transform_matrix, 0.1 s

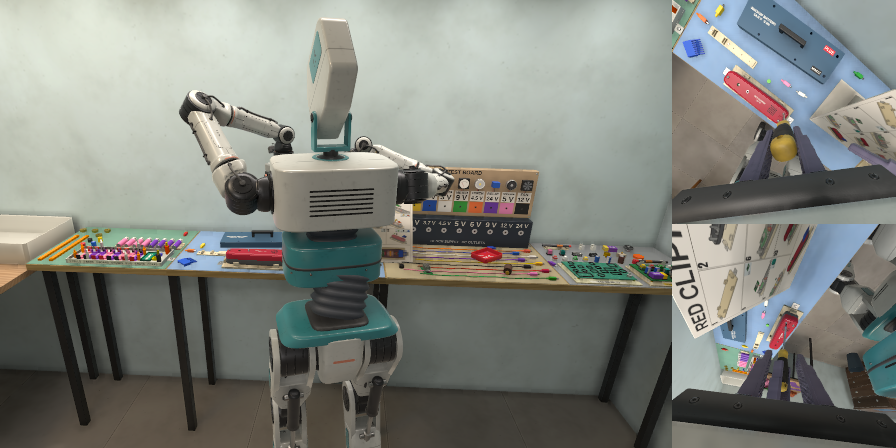R 390 -18 254, 0 68 -73, -100 0 0, 44. L 385 91 228, 0 0 -100, 51 -86 0, 35. Base. Camera -1049 264 712, 91 -23 -35, -24 -97 2
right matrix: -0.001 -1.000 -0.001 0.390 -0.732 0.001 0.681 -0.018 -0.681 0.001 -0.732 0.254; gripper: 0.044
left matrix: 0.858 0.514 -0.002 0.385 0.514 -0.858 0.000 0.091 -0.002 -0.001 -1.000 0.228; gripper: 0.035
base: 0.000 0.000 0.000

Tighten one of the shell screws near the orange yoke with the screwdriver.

right matrix: -0.002 -1.000 0.001 0.390 -0.732 0.002 0.681 -0.018 -0.681 0.000 -0.732 0.254
left matrix: 0.644 0.765 -0.002 0.386 0.765 -0.644 -0.001 0.089 -0.002 -0.001 -1.000 0.229; gripper: 0.001
